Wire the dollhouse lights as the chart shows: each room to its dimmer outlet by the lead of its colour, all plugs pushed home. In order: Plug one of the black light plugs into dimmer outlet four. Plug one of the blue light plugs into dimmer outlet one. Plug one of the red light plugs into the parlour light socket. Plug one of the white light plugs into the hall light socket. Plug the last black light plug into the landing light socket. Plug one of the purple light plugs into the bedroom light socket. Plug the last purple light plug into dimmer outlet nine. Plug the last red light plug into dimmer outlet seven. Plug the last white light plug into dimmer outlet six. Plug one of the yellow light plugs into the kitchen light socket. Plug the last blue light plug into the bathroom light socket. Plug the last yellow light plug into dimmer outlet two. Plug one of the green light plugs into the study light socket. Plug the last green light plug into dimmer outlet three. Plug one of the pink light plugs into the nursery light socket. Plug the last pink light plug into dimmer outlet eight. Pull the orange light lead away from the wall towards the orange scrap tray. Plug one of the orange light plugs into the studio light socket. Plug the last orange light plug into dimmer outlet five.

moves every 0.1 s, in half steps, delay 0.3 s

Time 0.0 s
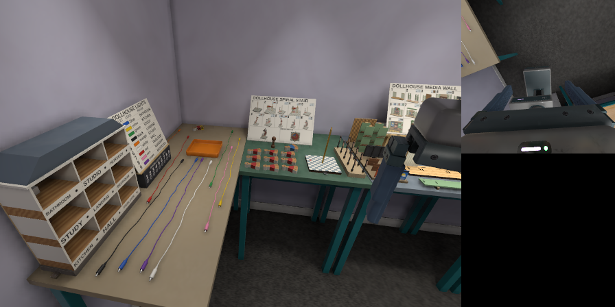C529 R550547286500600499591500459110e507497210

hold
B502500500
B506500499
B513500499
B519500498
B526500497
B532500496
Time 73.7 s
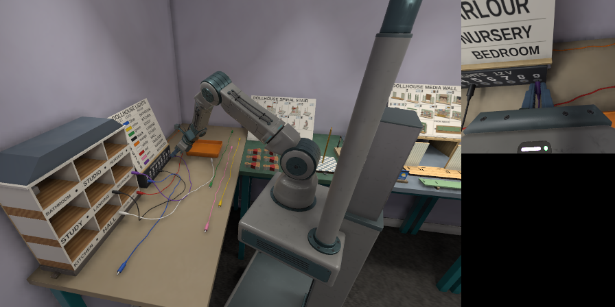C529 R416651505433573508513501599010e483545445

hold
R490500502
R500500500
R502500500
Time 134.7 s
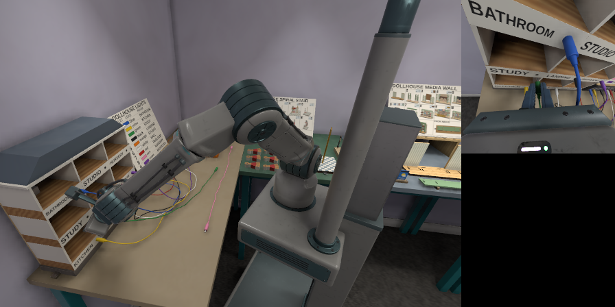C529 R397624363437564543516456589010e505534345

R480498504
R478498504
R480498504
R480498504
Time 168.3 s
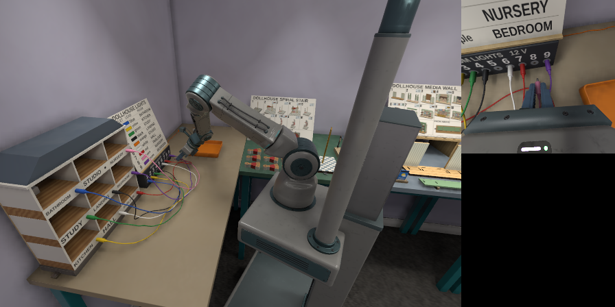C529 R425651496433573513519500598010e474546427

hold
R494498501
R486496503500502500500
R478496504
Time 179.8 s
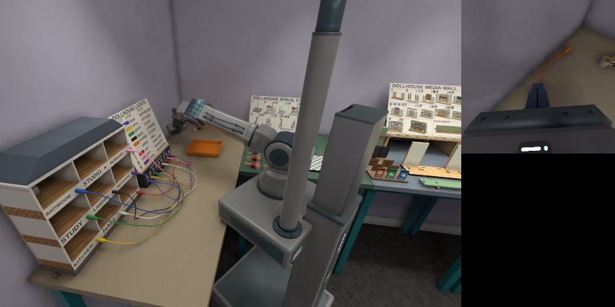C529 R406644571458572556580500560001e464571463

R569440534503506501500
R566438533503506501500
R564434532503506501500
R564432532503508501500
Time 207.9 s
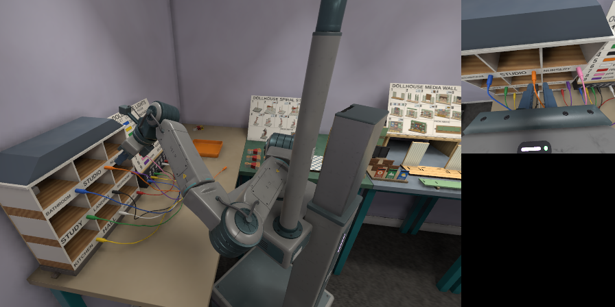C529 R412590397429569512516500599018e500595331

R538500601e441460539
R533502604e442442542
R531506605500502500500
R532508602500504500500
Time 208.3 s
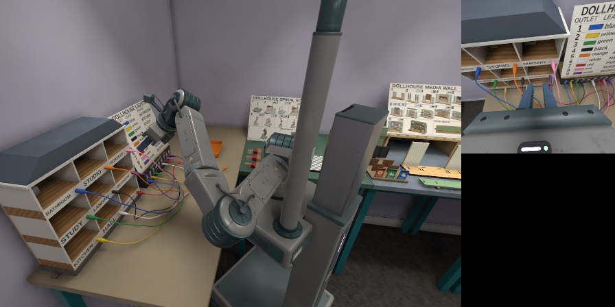C529 R425587415429569512516500599018e492587335

R530516603499510498500e438468560
R529524604501516497500e438488562
R526534603500520496500e442498560
R527536600499524498500e447504558
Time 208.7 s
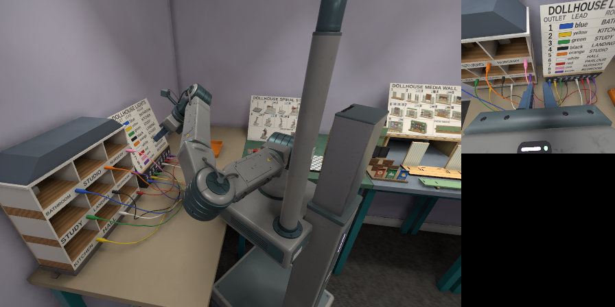C529 R430588433429569513518500598018e480577346

R527538600499524498500e447508567
R527540600498524496500e449510566
R525538596498522496500e453506566
R523534587499522498500e462510560
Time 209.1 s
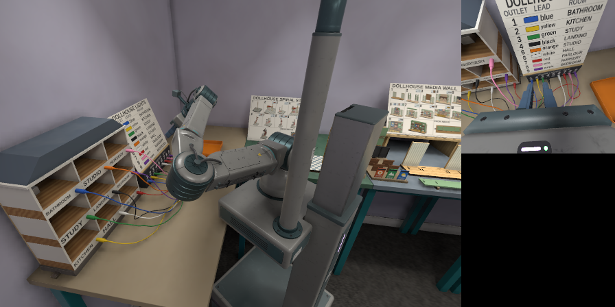C529 R435595454433570522532501595018e468577358

R517524565499516498500e471510547
R511518543501510497500
R506508522
R503502507500502500500
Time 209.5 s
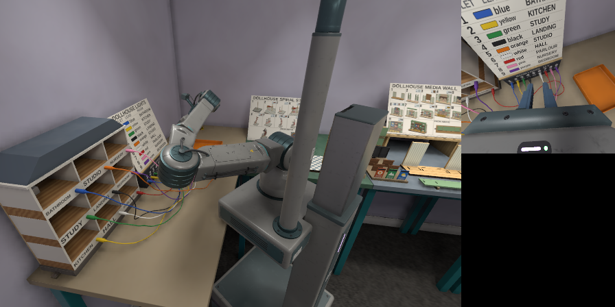C529 R440603472438572531546501589018e460579371

hold
hold
hold
Re506482493
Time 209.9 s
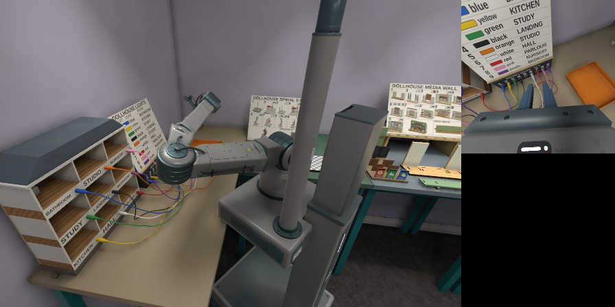C529 R441604477439572533548500588018e459579373

Re516450486
Re526418481
Re532410483
Re535410490
Re538412496
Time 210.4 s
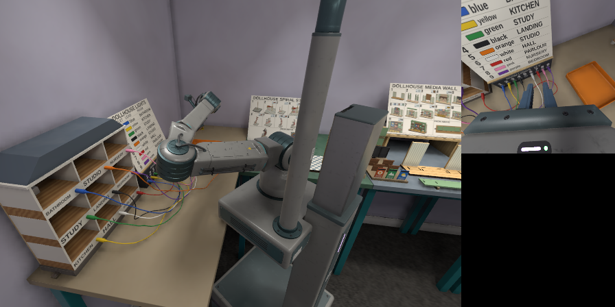C529 R441604476439572533548500588018e462570371

Re542410500
Re545410506
R501498502e545414512
R501498502500502500500e549416515
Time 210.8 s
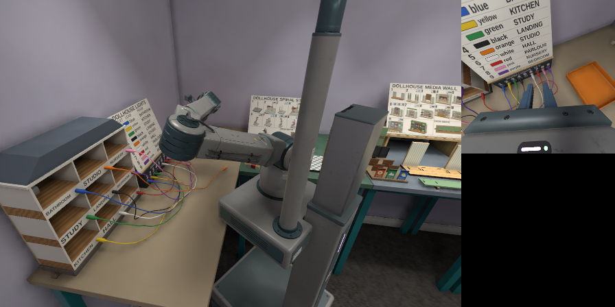C529 R441604476439572533548500588018e469552370

Re551418520
Re554420526
Re554426530
Re540450523
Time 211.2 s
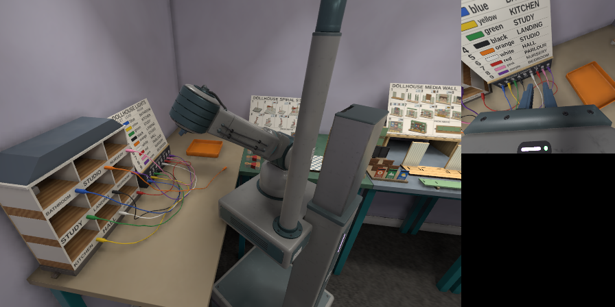C529 R441604477440572533549500587018e479535374

R500500500
hold
hold
hold
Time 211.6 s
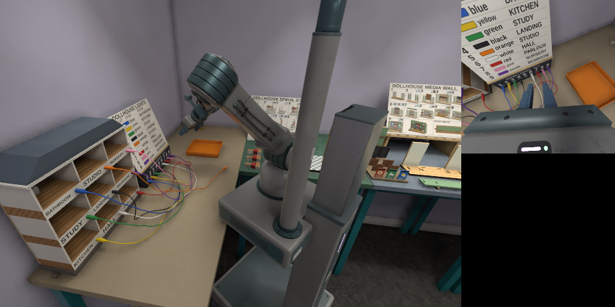C529 R441604477440572533549500587018e487524378

R508504503500506500500
R515512504500516500500
R526524508500530500500
R533534509500542500500
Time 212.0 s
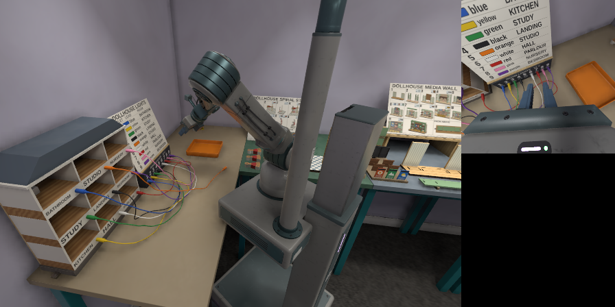C529 R441604477440572534550500587018e487525378

R543540511500552500500e490540454
R548542508500556500500
R554544508502556499500
R556544507502556499500
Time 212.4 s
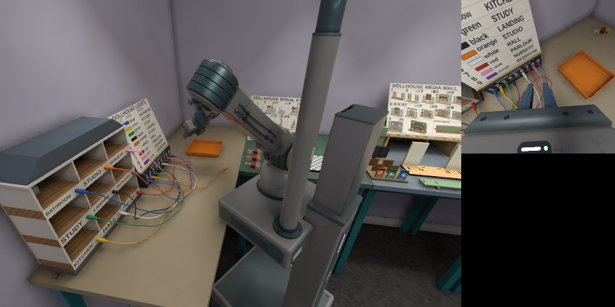C529 R447610479451572549571500571018e485530371

R558544506500556500500e504494500
R560546505500556500500e513462532
R563546504500556500500
R563544504500556500500e533398628
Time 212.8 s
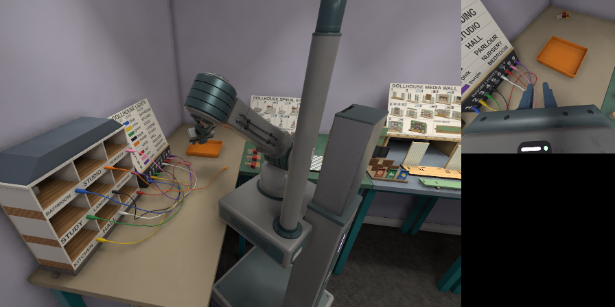C529 R459619480474572564593500538018e485533367

R563540504500556500500e516426625
R564544501500556500500e489470594
R560550496500556500500e462506566
R556556496500556500500e450524554
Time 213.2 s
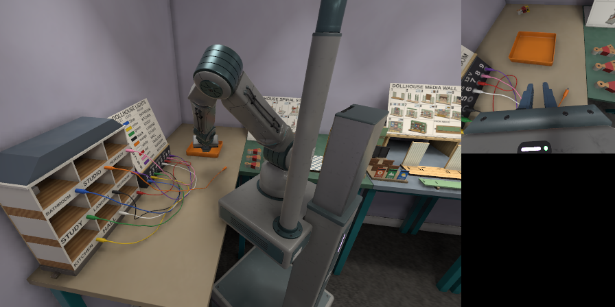C529 R471628481500572570600500500018e489519386

R551560496499554498500e446534550
R546556494499548498500
R535542495497538499500
R522528499498524501500
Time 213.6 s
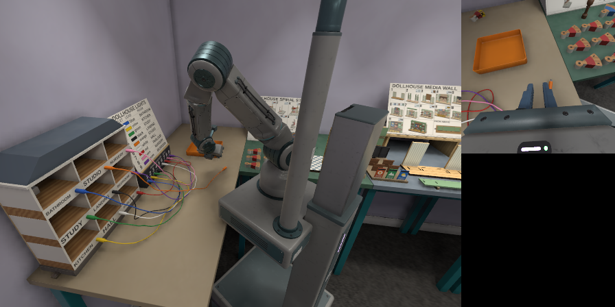C529 R482639480527571565593500462018e480522398

R509514500500512500500
R502504499500504500500
hold
hold
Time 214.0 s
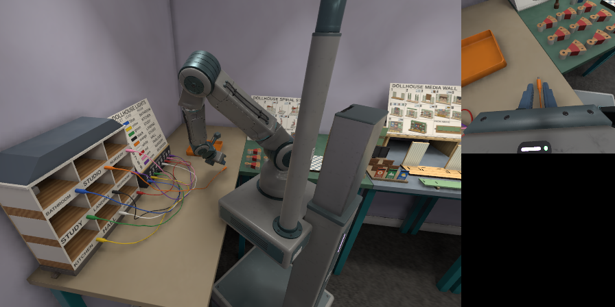C529 R488645480539571558584499445018e474527403

hold
R500500500
R501502502
R505508506
R510516513
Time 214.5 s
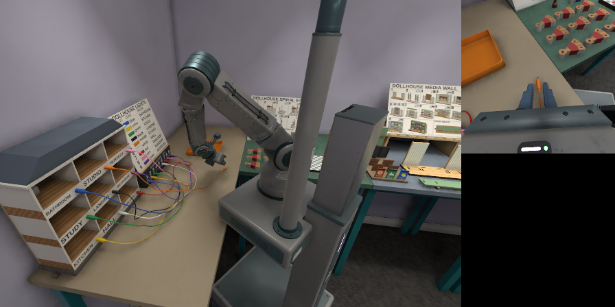C529 R487645480539571558583499445018e475526404

R515528522
R515538524
R510540517
R506534508
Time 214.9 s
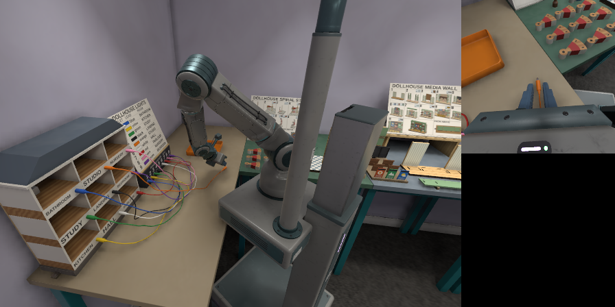C529 R489648482539571558583499445018e471530404

R503522501
R500512500
R500504500
R500502500
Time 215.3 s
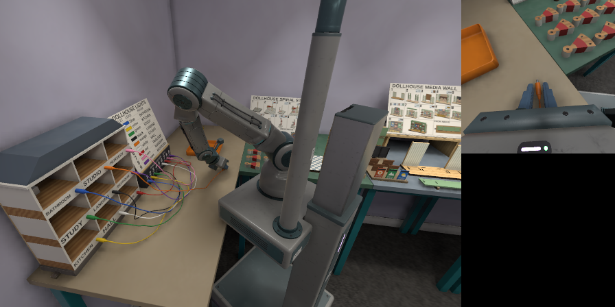C529 R491655484539571558583499445018e465538404

R502500499500500500481
hold
R500500500
hold
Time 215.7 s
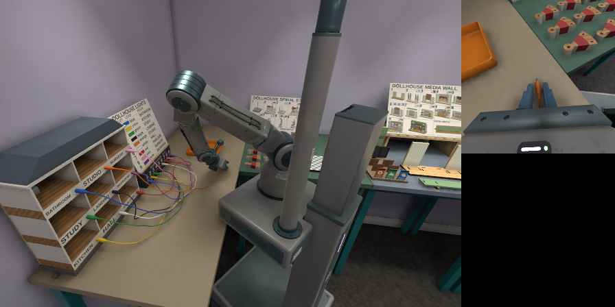C529 R491656484539571558583499445011e465539404

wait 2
R500490500
R500478500498498501500
R495462498496492502500
R488452497495482504500
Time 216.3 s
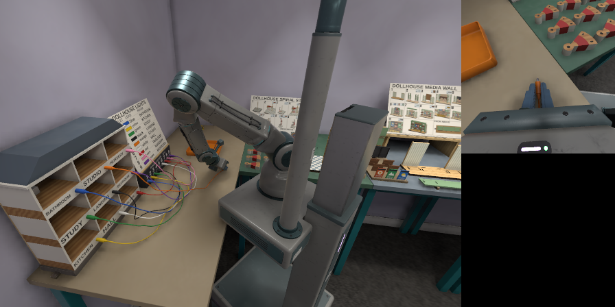C529 R491655484539571558583499445010e465538404

R473452495490470507500
R463458491486458507500
R449472491483450506500
R439484489483448506500
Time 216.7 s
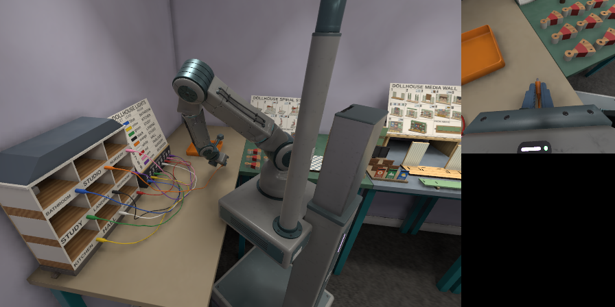C529 R488647483530575559589500455010e473528402

R433494489484448503500
R429500489486446502500
R426500488488444499500e496508482
R424500485490444498500e488516475
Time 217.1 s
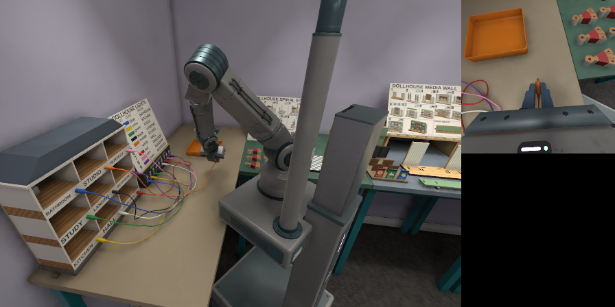C529 R476643481507583556599499489010e481521400

R424500485493446499500e482526466
R424500485496446500500
R424500485498444501500
R426498484502444504500
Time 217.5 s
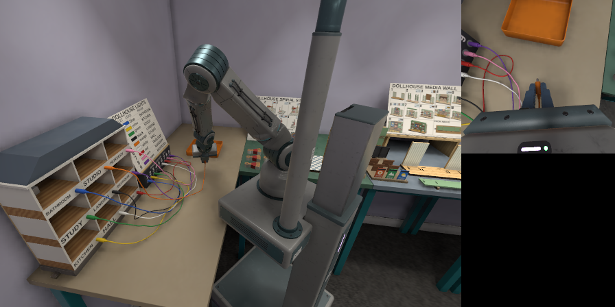C529 R462643478488587548596499527010e479524396

R427500485504444505500e467556458
R426502484507444506500
R431510488509444509500
R433514494510446511500e456568492
